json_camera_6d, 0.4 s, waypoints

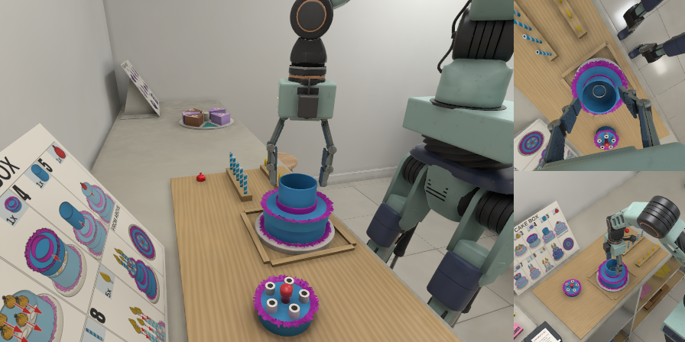R 83 9 589, -2 91 41, 100 3 -3, 86. Base. Camera 383, 2 -91 -40
{"arm": {"position": [0.083, 0.009, 0.589], "rotation": [0.038, -0.405, 0.914, 0.999, 0.033, -0.027], "gripper": 0.086}, "base": [0.000, 0.000, 0.000]}

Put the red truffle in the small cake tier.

{"arm": {"position": [0.054, -0.053, 0.595], "rotation": [0.039, -0.405, 0.914, 0.999, 0.033, -0.028], "gripper": 0.086}, "base": [0.000, 0.000, 0.000]}
